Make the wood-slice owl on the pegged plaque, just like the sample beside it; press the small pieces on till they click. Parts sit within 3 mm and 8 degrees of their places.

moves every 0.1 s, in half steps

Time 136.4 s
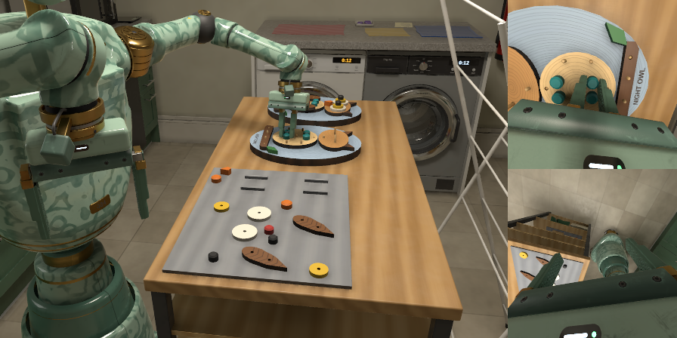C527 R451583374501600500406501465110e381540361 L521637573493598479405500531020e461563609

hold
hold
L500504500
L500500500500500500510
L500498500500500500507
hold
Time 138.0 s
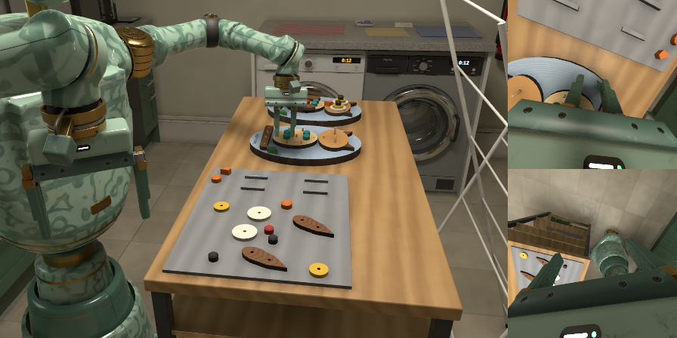C527 R451583375500600500406500465110e382540361 L519626548497598483400497503030e469566604

L483498374506458504500e573518440
L485498372506456502500
L485498374506456502500
L483500374506456504503
L483500376506458504500
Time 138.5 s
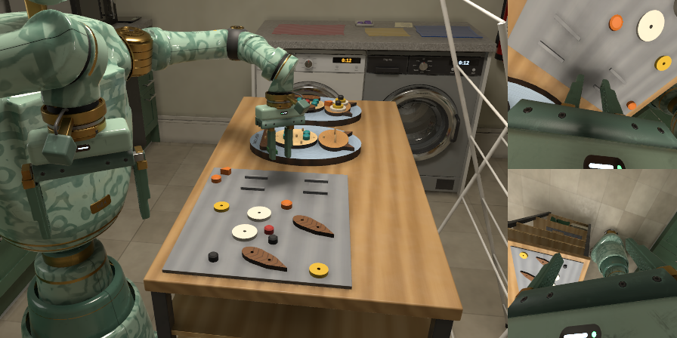C527 R451583375500600500406500465110e382540361 L514626511500599490408496461030e489571583

L483500376506458504500
L481500376506456504500
L481498376506456502505
L481498376506458502500
L481500380506460504500
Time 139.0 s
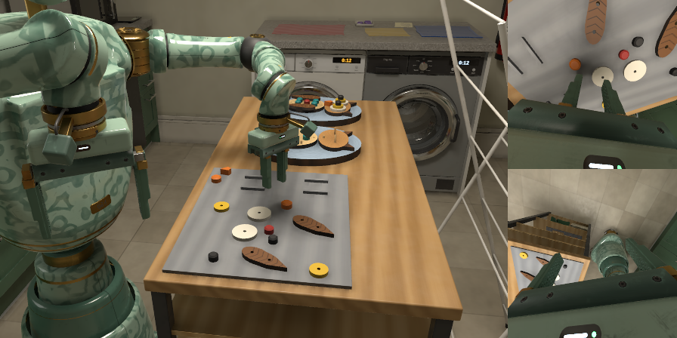C527 R451583375500600500406500465110e381540361 L510626478501600497430499428035e502570551

L486512404504466502500
L490524434502476502500
L493538464500486502500
L498544486
L500530498
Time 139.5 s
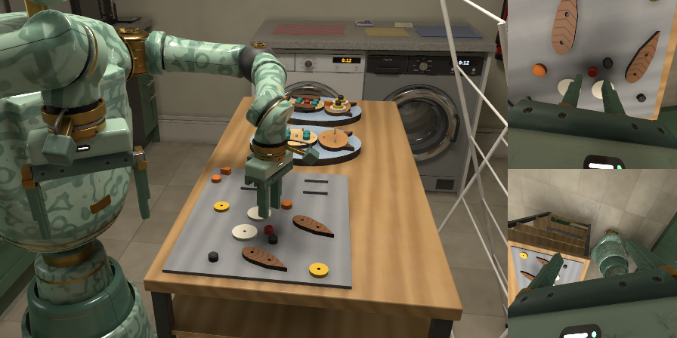C527 R451583375500600500406500465110e381540361 L508633462499600501445500416035e502572533

L500510502
hold
hold
hold
hold
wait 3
